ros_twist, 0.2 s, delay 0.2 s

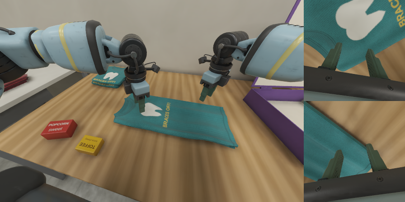R 648 -125 71, 0 0 -100, 77 -63 0, 48. L 516 148 70, -1 0 -100, -76 -65 1, 50. Base. Head 15 42. Camera 240 21 360, 72 19 -67, 26 -97 0

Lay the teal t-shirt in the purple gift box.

right_twist: {linear: {x: -0.003, y: 0.101, z: -0.014}, angular: {x: 0.01, y: 0.01, z: -0.69}}
right_gripper: {position: 0.051}
left_twist: {linear: {x: -0.053, y: -0.098, z: -0.015}, angular: {x: 0.01, y: -0.02, z: 0.68}}
left_gripper: {position: 0.050}
cmd_vel: {linear: {x: 0.000, y: 0.000}, angular: {z: 0.00}}
head: {pan: 0.00, tilt: 0.00}
